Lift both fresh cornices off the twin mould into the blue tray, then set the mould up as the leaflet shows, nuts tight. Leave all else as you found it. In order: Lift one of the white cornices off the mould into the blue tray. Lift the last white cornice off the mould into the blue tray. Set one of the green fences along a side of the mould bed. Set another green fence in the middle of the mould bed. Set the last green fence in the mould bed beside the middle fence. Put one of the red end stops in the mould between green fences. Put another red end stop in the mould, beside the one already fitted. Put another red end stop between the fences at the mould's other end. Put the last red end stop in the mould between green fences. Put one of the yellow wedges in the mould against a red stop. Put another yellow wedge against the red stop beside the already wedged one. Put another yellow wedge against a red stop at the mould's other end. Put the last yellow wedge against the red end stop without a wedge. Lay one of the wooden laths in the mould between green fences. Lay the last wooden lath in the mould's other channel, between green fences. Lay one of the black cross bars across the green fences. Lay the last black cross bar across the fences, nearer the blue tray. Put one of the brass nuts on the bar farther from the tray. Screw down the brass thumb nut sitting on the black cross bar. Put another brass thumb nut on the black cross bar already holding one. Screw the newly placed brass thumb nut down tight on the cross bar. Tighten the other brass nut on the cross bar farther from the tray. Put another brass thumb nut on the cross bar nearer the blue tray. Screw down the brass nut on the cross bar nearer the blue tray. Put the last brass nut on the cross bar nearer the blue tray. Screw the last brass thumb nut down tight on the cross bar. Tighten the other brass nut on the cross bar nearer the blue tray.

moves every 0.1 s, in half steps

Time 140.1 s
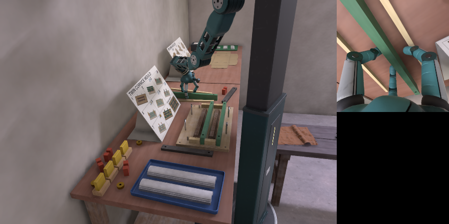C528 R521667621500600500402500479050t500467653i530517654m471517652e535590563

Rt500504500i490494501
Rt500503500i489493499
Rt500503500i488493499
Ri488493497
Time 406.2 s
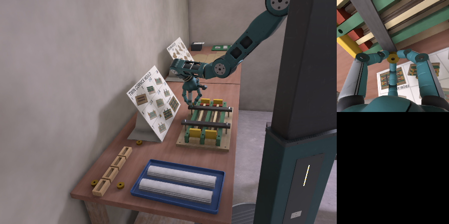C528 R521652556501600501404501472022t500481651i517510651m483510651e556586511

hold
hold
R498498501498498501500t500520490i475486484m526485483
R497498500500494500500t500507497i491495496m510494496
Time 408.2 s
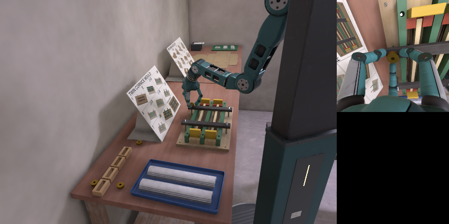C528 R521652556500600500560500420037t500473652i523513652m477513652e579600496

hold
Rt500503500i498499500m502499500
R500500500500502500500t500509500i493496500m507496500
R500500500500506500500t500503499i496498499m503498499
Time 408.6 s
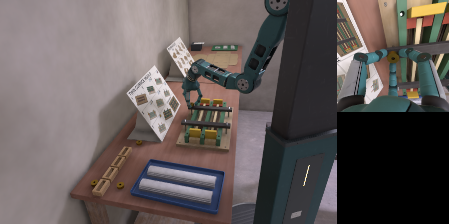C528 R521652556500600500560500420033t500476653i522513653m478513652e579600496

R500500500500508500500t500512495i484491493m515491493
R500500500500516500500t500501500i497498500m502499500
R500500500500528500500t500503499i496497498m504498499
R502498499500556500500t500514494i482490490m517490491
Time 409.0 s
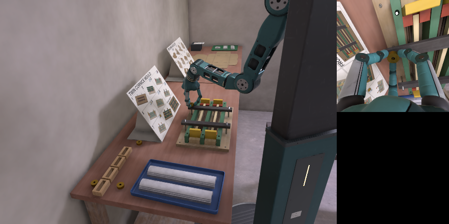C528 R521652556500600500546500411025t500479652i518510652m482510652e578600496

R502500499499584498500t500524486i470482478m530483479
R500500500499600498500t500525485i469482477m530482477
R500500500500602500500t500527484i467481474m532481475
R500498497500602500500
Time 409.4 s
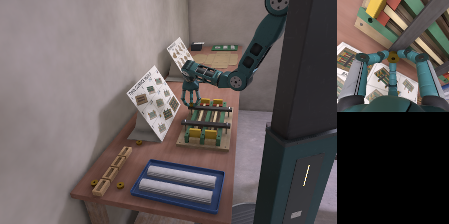C528 R521653556500600499487499401022t500481651i517510651m484509651e571598499

R500498497500602500500
R500498497500602500500t500526485
R500498497500602500500
R499498498499602498500
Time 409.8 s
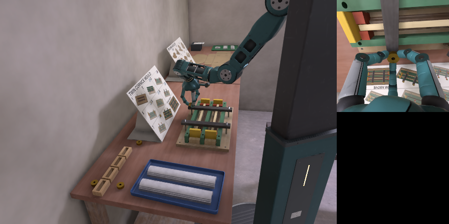C528 R521653556499600500419500441022t500481651i517510651m484509651e561591505

R499498498499596498500
R499498498500562500500
R499496498500524500500
hold
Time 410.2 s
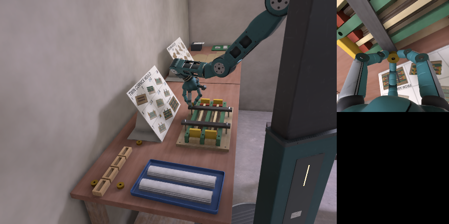C528 R521653556500600500403500475022t500481651i517510651m484509651e556585511

hold
R499498498t500514493i481489489m518490490
R499498498500494500500t500501500i499500500m501500500
R499498498500488500500t500499500i501500500m499500500
R499500498500478500500t500499500i501501500m499501500
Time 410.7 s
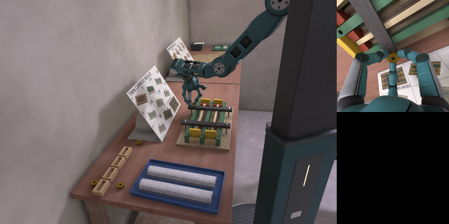C528 R521652556501600500404501471025t500479652i518511652m482510652e556585511

R499500498498446501500t500499499i501501499m499501499
R499500498498416501500t500498499i502501499m499501499
R502500499501398502500t500498499i502501500m498501499
R502500499503396500500
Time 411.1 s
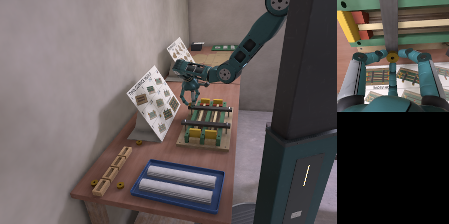C528 R521652556500600499425499434029t500477651i520512651m481511651e562592504

R502500499502396499500
R500500500500396500500
R503500500500394500500t500499501i502501500m498501501
R503500500501394502500t500498502i502501501m497501502
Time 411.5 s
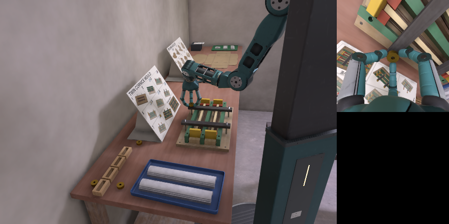C528 R521652555500600499499499400032t500476651i521512651m479512651e572598498

R503500500501396502500t500497502i502501501
R501500502501402502500i502501501m498501501
R501500502500438500500
R501500502500474500500t500499500
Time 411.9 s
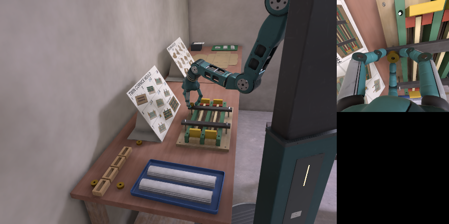C528 R521652556500600500559500419037t500473653i523513652m477513652e579600496

hold
hold
R500500500500502500500t500503500i498499500m502499500
R500500500500504500500t500509500i493496500m507496500
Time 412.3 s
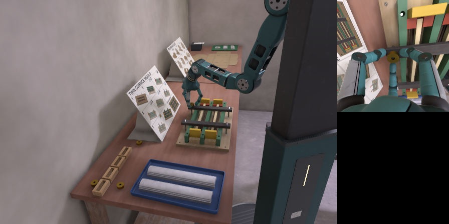C528 R521652556500600500560500420037t500473653i523514652m477513652e579600496

R500500500500506500500t500503499i497498499m503498499
R500500500500508500500t500512495i484491493m515491493
R499500498500516500500t500503500i497498500m502499500
R500500500500528500500t500499501i500500501m499500501
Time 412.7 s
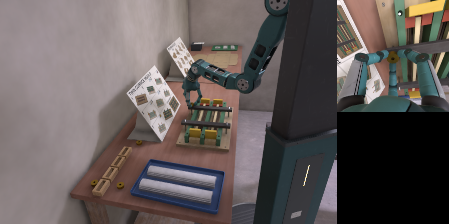C528 R521652556500600500556500417025t500480651i518510651m482510651e579600496

R500500500500556500500t500509496i486492493m513492494
R499502498499584498500t500521488i472484481m527484482
R497500500500600500500t500525486i470483478m531482478
R498498501500602500500t500525486
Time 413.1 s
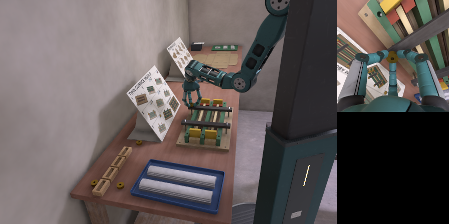C528 R521653555500600499506499400022t500480651i516509651m483510651e574599497

R498498501500602500500t500527484i469482476m532482476
R498498501500602500500
R498498501500602500500
R500498503499602498500
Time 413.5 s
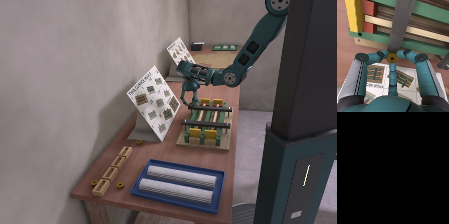C528 R521653555499600500445500416022t500480651i516509651m484509651e564593503

R501498502499602498500
R501498502500596500500
R501498502500562500500
hold
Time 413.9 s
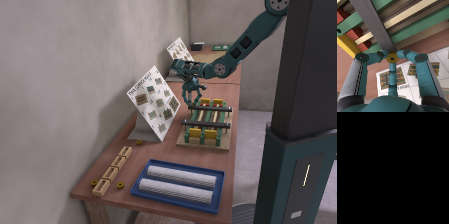C528 R521653556500600500405500470022t500480651i516509651m484509651e556586511

hold
hold
Rt500515493i483490490m517489490
R501498502498496501500t500501500i499500500m501500500
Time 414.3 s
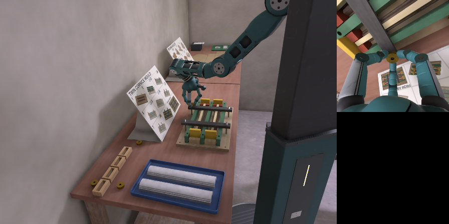C528 R521653556500600500404500474022t500480651i516509651m483510651e555585511

R503498500500488500500t500499500i501500500m499500500
R503498500500478500500t500498500i501501500m499501500
R500500500500446500500t500498499i501500499m499501499
R500502500498416501500t500498499i501501499m499501499
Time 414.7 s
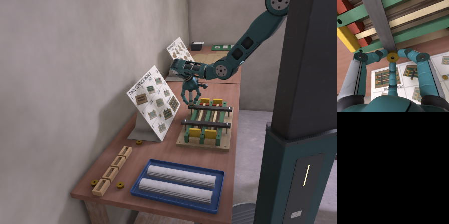C528 R521652556500600500414500449028t500477651i520511652m482511651e557587509

R502502499500398500500t500497500m498501500
R502500499501396502500t500498500
R500500497501394502500t500499500
R502500499500396500500t500499501i502501501m498501501
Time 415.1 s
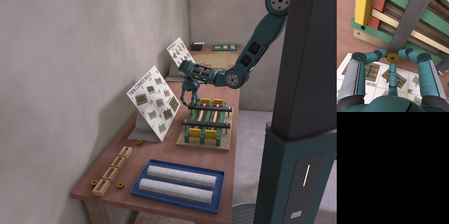C528 R521652555500600499472499404031t500475651i520511651m480512651e567596501

R501500502500396500500
R501500502500396500500i502501501
R503500500501396502500t500499500i502501500m498501500
R502500499501402502500t500499500i502501500m498501500
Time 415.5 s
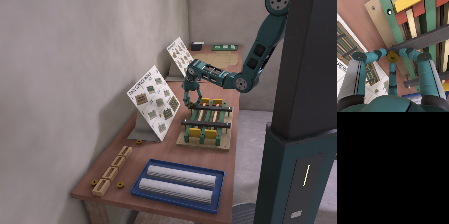C528 R521653555500600499543499410035t500474652i522513652m478513652e577600497

R501500502501436502500
Ri501501501
R500500500500496500500
hold
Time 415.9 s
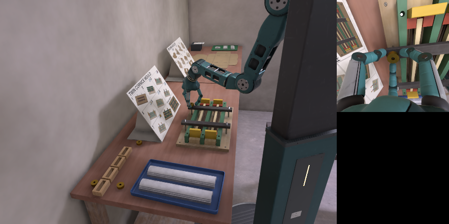C528 R521652556500600500560500420037t500473652i523514653m477513652e579600496

Rt500502500i498499500m501499500
Rt500508501i493496500m506496501
R500500500500502500500t500504500i498499499m502499500
R500500500500504500500t500508497i489493495m511494496
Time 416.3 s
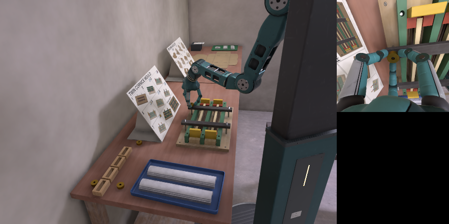C528 R521652556500600500559500419028t500478653i520511652m480511652e579600496

R500500500500508500500t500518490i476486486m523487486
R500500500500516500500t500521489i473484484m526485484
R500498500500530500500m523486485
R499498498500558500500i476486485
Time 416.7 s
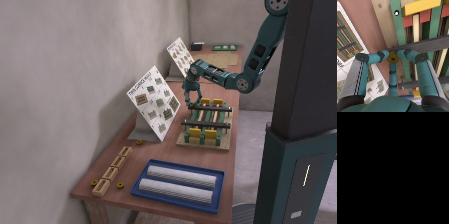C528 R521653556500600500545500411022t500481651i517510651m483510651e578600496

R499498498500584500500t500520490i474485484m525485484
R499498498500598500500t500521489i473484482m527484482
R499498498500602500500t500524486i470483478m530483478
R499498498500602500500t500526485i467481475m533481475
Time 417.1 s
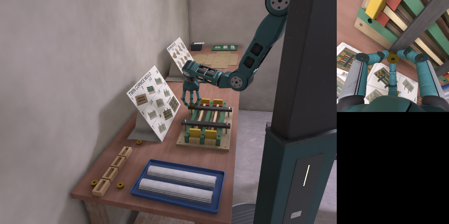C528 R521653556499600500478500402022t500481651i517510651m483510651e572598498

R499498498499602498500
R497498500499602498500
R497498500499602498500
R497498500500604500500
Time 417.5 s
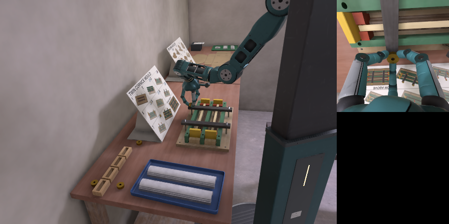C528 R521653556499600500419500441022t500481651i516509651m483510651e561591505

R497498500500596500500
R498498501499562498500
R498498501499526498500
hold
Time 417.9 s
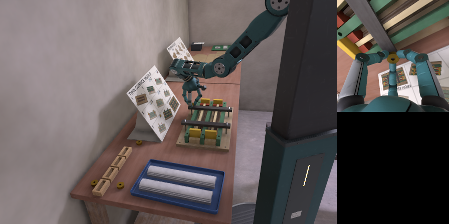C528 R521653556500600500403500474022t500481651i516509651m483510651e556585511

hold
R498498501498498501500t500520490i474485483m526485483
R498498501498494501500t500507497i490494496m510494496
R498498501500488500500t500499500i500500501m500500501
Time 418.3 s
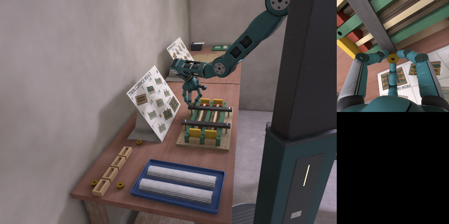C528 R521653556500600500404500473022t500481651i517510651m483510651e556585511

R497498500500478500500t500499500i501500500m499501500
R497500500500448500500t500499499i501501499m499501499
R500502500500416500500t500499499i501501499m498501499
R502502499500398500500t500499499i502501499m497501500
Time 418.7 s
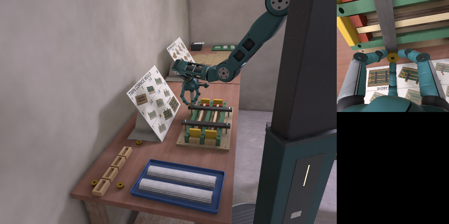C528 R521653556500600499425500434028t500477651i519511652m481511651e559590507

R502500499500396500500m498501500
R502500499500396500500t500499500
R502500499501396502500
R503502500501396502500
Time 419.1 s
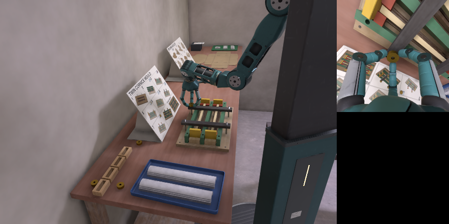C528 R521652556500600499480499402031t500476651i520512651m480512651e570597499

R503500500500394500500t500498501i502501501m498501501
R503500500500394500500
R500500500501402502500t500497501i503501501m498501501
R501500502503438500500m498501501
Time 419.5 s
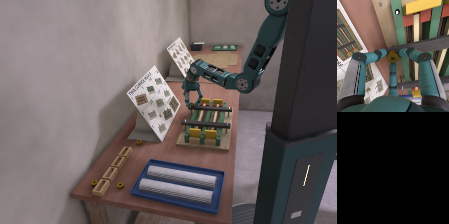C528 R521652556500600500556500417035t500474652i522513652m478513652e578600496

hold
R500500500500496500500
hold
hold
Rt500502500i498499500m502499500
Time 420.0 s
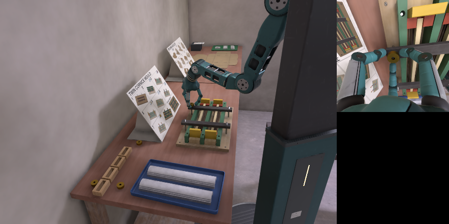C528 R521652556500600500560500420037t500473652i523513652m477513652e579600496

R502500499500502500500t500507500i494496500m507496500
R500500500500504500500t500504500i498499500m502499499
R500500500500508500500t500508497i490494496m511494495
R500500500500516500500t500518492i477487487m523487487
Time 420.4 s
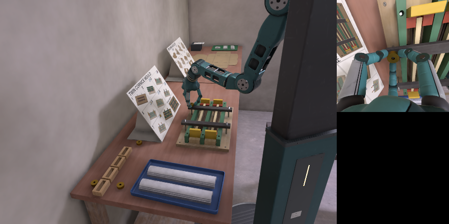C528 R521652556500600500558500418027t500479652i519511652m481511651e579600496

R500500500500530500500t500520490i474485484m527485484
R500500500500558500500t500519490
R502500499500584500500t500519490i474485483m525485484
R502500499500598500500
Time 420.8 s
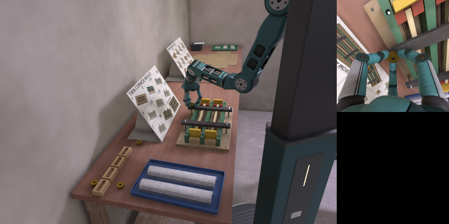C528 R521653556500600500523500403022t500481651i517510651m484509651e576599497

R502500499500602500500t500521489i472484481m527484482
R502498499499602498500t500524486i469482477m530483478
R502498499499602498500t500526484i467481474m533481475
R502498499500602500500t500526485i467481475
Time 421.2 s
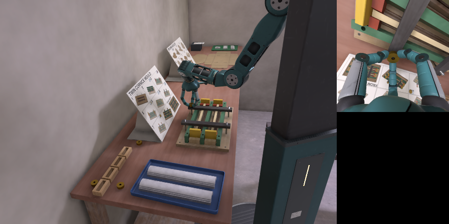C528 R521653556500600500453500412022t500481651i517510651m484509651e566595501

R500498497500602500500
R500498497500602500500
R500498497499594498500
R500498497499562498500
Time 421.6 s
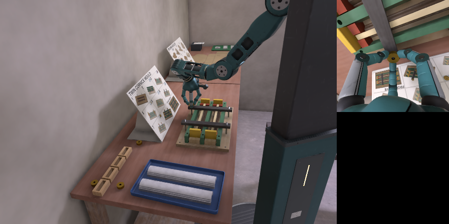C528 R521653556500600500407500464021t500481651i517510651m484509651e557587510

hold
hold
hold
Rt500513494i481489490m518490490
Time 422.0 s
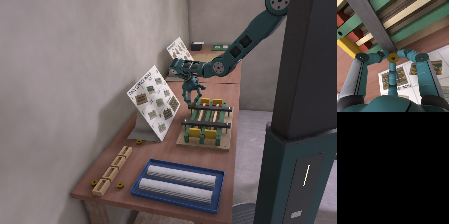C528 R521653556501600500403501475021t500481651i517510651m484509651e555585511

R500498497498494501500t500499500i499500500m501500500
R500498497500488503500i501500500m499500500
R500500497501476502500t500499500i501501500m499500500
R499500498500446500500t500499499i501501499m499500499
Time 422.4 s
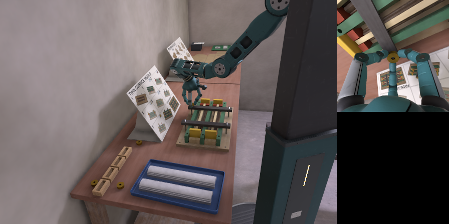C528 R521653556500600500406500467026t500479651i519511652m481511652e556586510

R499500498500414500500t500498499i502501499m499501499
R500500500500398500500t500497499i502501499m499501499
R500500500501394502500t500498500i502501500
R500500500501394502500
